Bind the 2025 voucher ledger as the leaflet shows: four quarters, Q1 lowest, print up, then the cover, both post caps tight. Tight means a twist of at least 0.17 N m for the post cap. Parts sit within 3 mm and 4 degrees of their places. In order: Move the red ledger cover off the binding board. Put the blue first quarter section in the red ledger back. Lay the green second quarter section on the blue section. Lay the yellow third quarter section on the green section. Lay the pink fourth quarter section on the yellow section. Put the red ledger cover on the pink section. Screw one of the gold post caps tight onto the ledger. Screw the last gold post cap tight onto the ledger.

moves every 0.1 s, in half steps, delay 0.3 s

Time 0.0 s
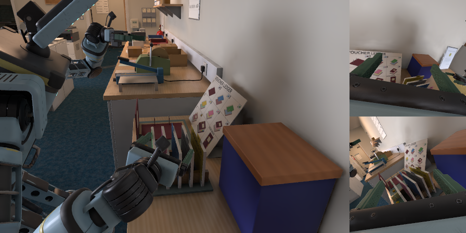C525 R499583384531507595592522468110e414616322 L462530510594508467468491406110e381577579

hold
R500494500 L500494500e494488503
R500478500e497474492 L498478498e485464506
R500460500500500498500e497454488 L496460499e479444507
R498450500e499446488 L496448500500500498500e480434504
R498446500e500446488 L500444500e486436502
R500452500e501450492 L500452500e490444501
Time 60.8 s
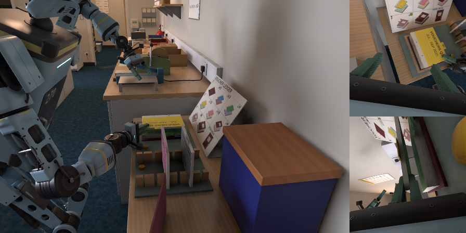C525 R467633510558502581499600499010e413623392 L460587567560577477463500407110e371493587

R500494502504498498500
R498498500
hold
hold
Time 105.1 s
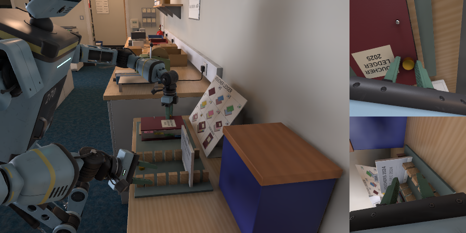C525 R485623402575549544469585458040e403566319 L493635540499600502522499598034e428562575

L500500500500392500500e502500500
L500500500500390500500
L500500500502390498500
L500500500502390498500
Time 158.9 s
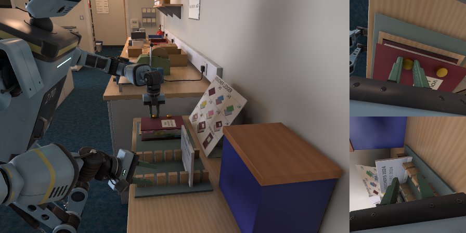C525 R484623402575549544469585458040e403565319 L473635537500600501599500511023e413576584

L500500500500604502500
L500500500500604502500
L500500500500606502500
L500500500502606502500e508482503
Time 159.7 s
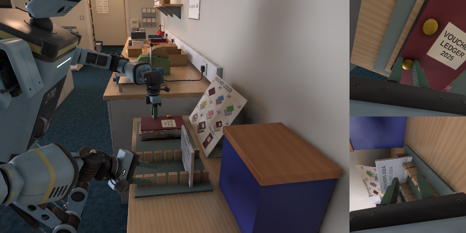C525 R484623402575549544469585458040e403566319 L473635537500600501520501402023e414570586

L500500500502606502500
L502500498502604502500
L502500498502604502500e508484499
L500500498500606500500
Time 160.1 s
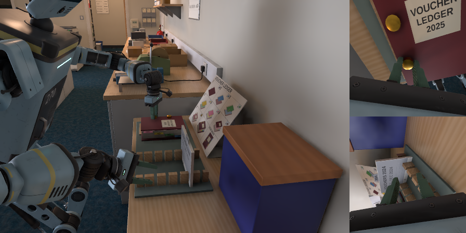C525 R484623402575549544469585458040e403566319 L473635537500600501444501417023e415568586

L500500498500606500500
L500500498500606502500
L500500498500606502500
L500500498500606502500
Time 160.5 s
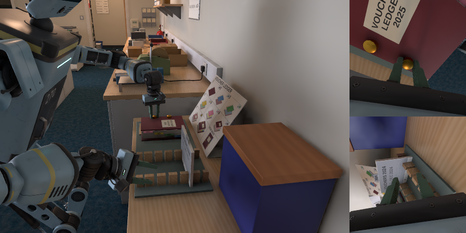C525 R484623402575549544469585458040e403566319 L473635537500600502402500481023e416565586

L500500498500606502500e506486499
L500500498500606502500
L500500498502604502500
L500500498502604502500
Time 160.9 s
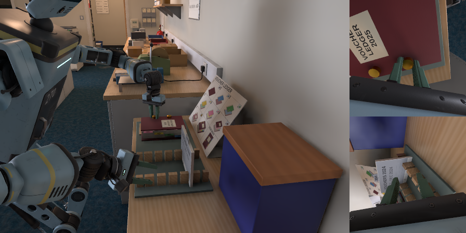C525 R484623402575549544469585458040e403566319 L473635537501600502417500556023e416563586

L500500498502606504500
L500500498502606504500
L500500498502602502500e508486497
L500500498502584502500
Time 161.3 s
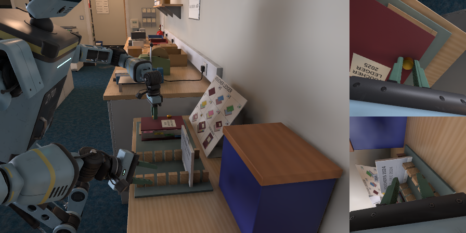C525 R484623402575549544469585458040e403566319 L473635537501600501481499598023e417562586

L500500498502558502511
L500500498502510500500
L500500500502466500500
L500500502500428500500
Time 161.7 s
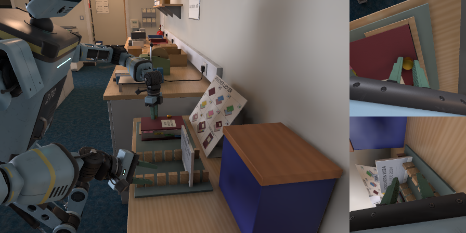C525 R484623402575549544469585458040e403566319 L473635537500600501547499588023e418560586

L500500500500404498500
L498502502500396498500
L500500502500396500500
L500500500500396500500e502504498
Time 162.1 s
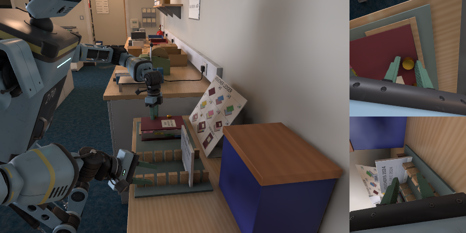C525 R484623402575549544469585458040e403566319 L473635537500600501516499599034e417561586

L500500498500396498500
L500500500500394498500
L500500502500394500500
L500500500500394498500
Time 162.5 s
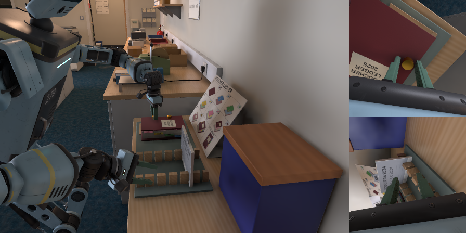C525 R484623402575549544469585458040e403566319 L473635537500600502442498582034e417563586

L500500500500394498500
L500500500500396498500e498504500
L500500500500396500500
L500500500500396498500
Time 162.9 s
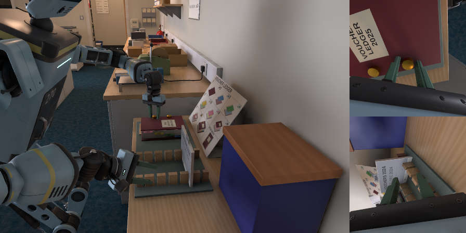C525 R484623402575549544469585458040e403566319 L473635537500600502401500516034e416566586

L500502500500394498500
L500500500500394498500
L500500500500396500500
L500500500500396500500
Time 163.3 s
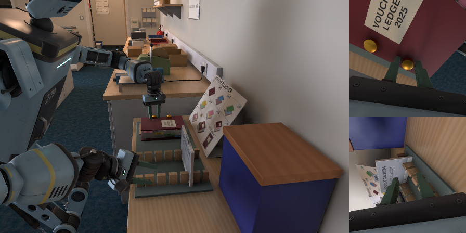C525 R484623402575549544469585458040e403566319 L473635537500600502419501442034e415567586

L500500500500394498500e498506500
L500500500500394498500
L500500502500396498500
L500500500500394500500
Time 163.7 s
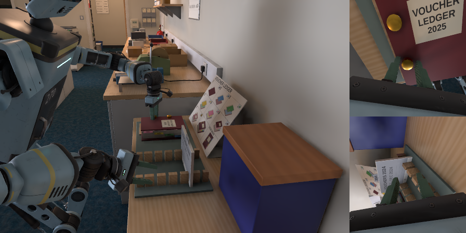C525 R484623402575549544469585458040e403566319 L473635537499600502484502401034e415570585

L500500500500394500500
L500500500500396498500
L500500500500396498500e496508499
L500500500500394500500
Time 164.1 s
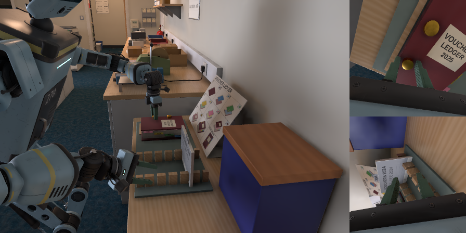C525 R484623402575549544469585458040e403566319 L473635537499600501559501419034e414573585

L500500500500398500500
L500502500500418500500
L500500500500440498500
L500500500500468500500
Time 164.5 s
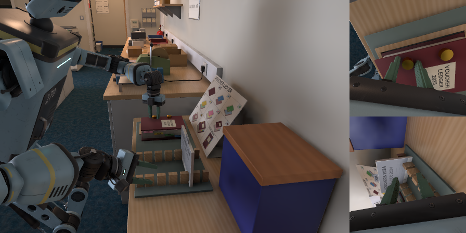C525 R484623402575549544469585458040e403566319 L473635537500600501599501485034e413575584

L500500500500490500500
hold
hold
L500500500500522500466
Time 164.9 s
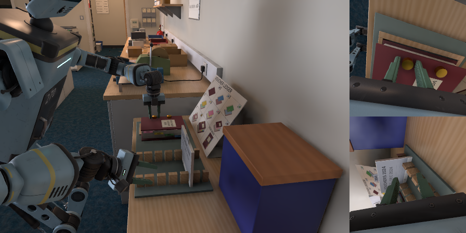C525 R484623402575549544469585458040e403566319 L473635537500600501598500522034e413577584

L500500500502548502500
L500500500502574502500
L500500500500594502500e505482505
L500500500500602502500
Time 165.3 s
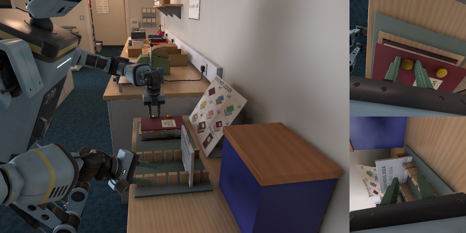C525 R484623402575549544469585458040e403566319 L473635537500600501599500511023e413576584

L500500500500604502500
L500500500500606502500
L500500500500606502500
L500500500500604502500
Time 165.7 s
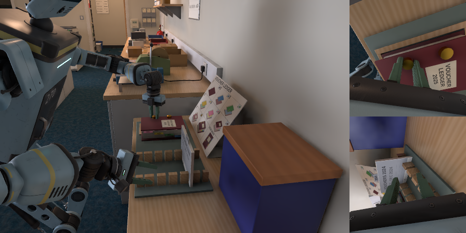C525 R484623402575549544469585458040e403566319 L473635537500600502583501445023e414573585

L500500500502606502500e506482501
L500500500502606502500
L500500500502606502500
L500500500502604502500
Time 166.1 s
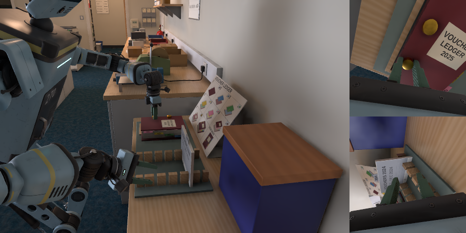C525 R484623402575549544469585458040e403565319 L473635537500600501520501402023e414570586

L500500500500604502500
L500500500500606502500
L500500498500606502500
L500500498500604502500e506484501
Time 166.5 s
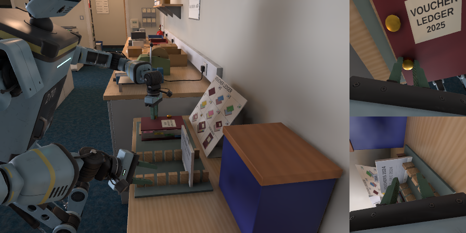C525 R484623402575549544469585458040e403566319 L473635537500600502444501417023e415568586

L500500498500606502500
L500500498500606502500
L500500498500604502500
L500500498500604502500
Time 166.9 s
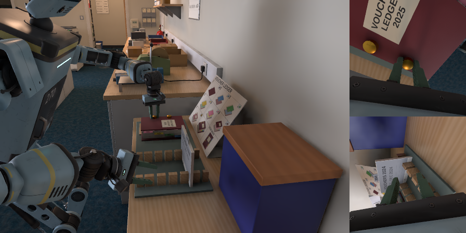C525 R484623402575549544469585458040e403566319 L473635537500600502402501481023e416565586

L500500498500606502500
L500500498500606504500
L500500498502604504500e508486497
L500500498502606502500
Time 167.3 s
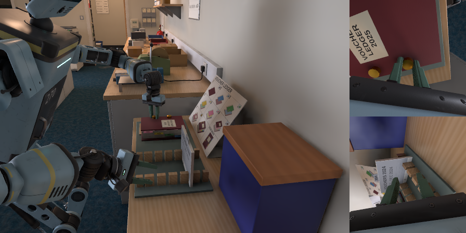C525 R484623402575549544469585458040e403566319 L473635537501600501417500556023e416564586

L500500498502606502500
L500500498502606502500
L500500498502602502500
L500500498502584502500
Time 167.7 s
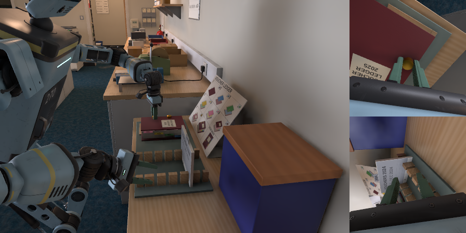C525 R484623402575549544469585458040e403566319 L473635537500600501481499598023e417561586

L500500498500556502511
L500500498500512500500e504494500
L500500500502466500500
L500500502502428500500
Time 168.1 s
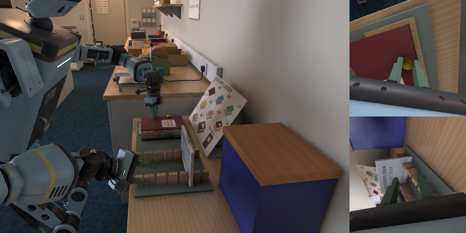C525 R484623402575549544469585458040e403566319 L473635537500600501547499589025e418561586

L500500502500406498500
L500502502500396498500
L500500500500394500500
L502500500500394498500e498504500
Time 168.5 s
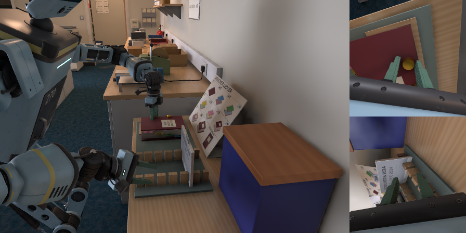C525 R484623402575549544469585458040e403566319 L473635537500600502517498599034e418561586

L500500500500396498500
L500500500500396498500
L500500500500394498500
L500500500500394498500
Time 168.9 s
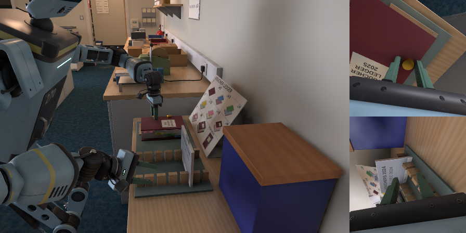C525 R484623402575549544469585458040e403566319 L473636537500600502442498581034e417563586

L500500500500396498500
L500500500500396500500e498504500
L498500500498394500500
L500500500500394498500
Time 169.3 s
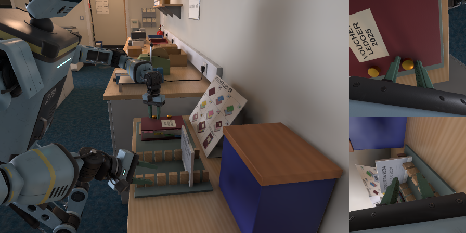C525 R484623402575549544469585458040e403566319 L473636537500600502401500516034e416566586

L500502500500396498500
L500500500500396498500
L500500502500394498500
L500500500500394500500e498506498
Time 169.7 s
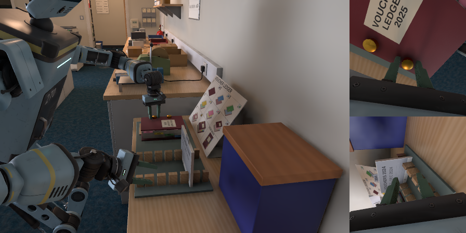C525 R484623402575549544469585458040e403566319 L473636537500600502419501441034e416567586

L500500500500396500500
L500500500500394498500
L500502500500394498500
L500500500500396500500
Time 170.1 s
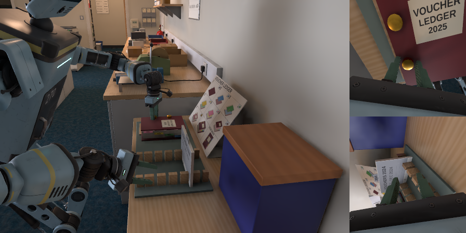C525 R484623402575549544469585458040e403565319 L473636537500600502484501401034e415569585

L500500500500396500500
L500500500500394498500e498508498
L500500500500394498500
L500500500500394500500
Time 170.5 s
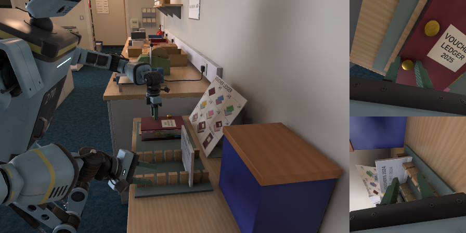C525 R484623402575549544469585458040e403566319 L473636537500600501559501419034e414573585

L500500500500400500500
L500500500500418500500
L500500500500440500500
L500500500500468500500
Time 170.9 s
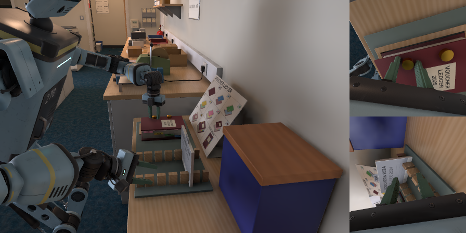C525 R484623402575549544469585458040e403566319 L473636537500600501599501485034e413575584

hold
hold
L500500500502522500466
L500500500502548500500
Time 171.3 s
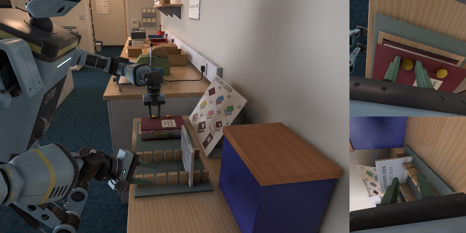C525 R484623402575549544469585458040e403565319 L473636537499600501598500522034e413577584

L500500500500574500500
L500500500500594502500e505482505
L500500500500604502500
L500500498500604502500
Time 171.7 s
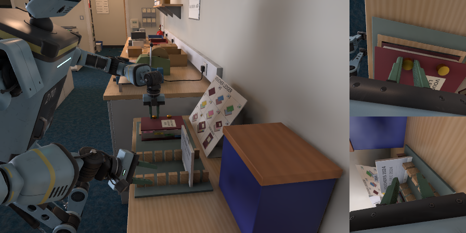C525 R484623402575549544469585458040e403565319 L473636537500600502600500498023e413576584

L500500498500604502500
L500500498500606502500
L500500500500606502500
L500500500502606502500e508482501
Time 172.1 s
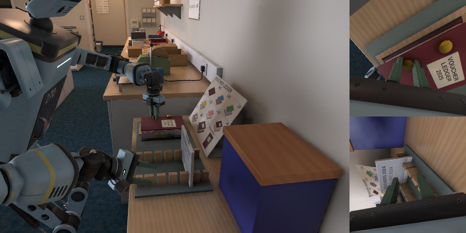C525 R484623402575549544469585458040e403566319 L473636537501600502571501430023e414572585

L500500500502604502500
L500500500502606502500
L500500500502606502500
L500500500502606502500
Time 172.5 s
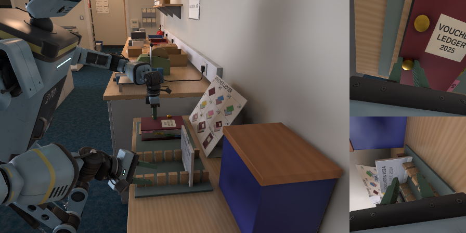C525 R484623402575549544469585458040e403565319 L473636537500600501500501400023e415569586

L500500500502606502500
L500500500500604502500
L500500500500604502500e506484501
L500500500500606502500
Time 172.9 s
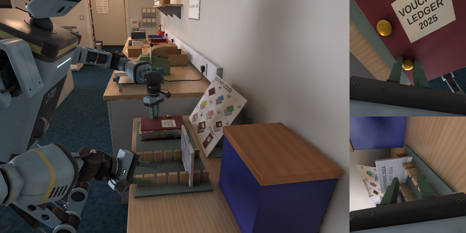C525 R484623402575549544469585458040e403566319 L473636537500600501429501430023e415567586

L500500500500606502500
L500500500500606502500
L500500500500604502500
L500500500500606502500
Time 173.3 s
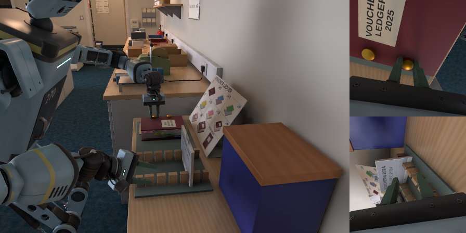C525 R484623402575549544469585458040e403566319 L473636537500600502400500501023e416565586

L500500500502606502500e508486497
L500500500502604502500
L500500500502604502500
L500500498502606502500
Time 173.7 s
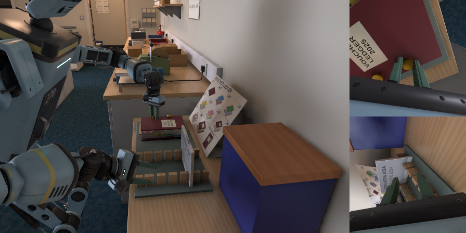C525 R484623402575549544469585458040e403565319 L473636537500600501430500572023e417563586

L500500498502606502500
L500500498502602502500
L500500498502584502500
L500500498502556502511
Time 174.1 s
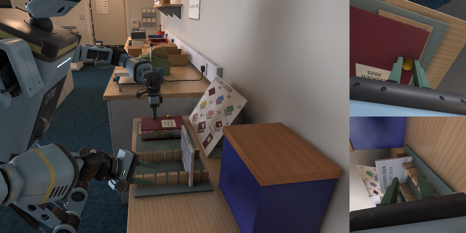C525 R484623402575549544469585458040e403566319 L473636537500600501501499600023e417561586

L500500498502510500500e506492497
L500500500500466500500
L500500500500428498500
L500502502500404498500
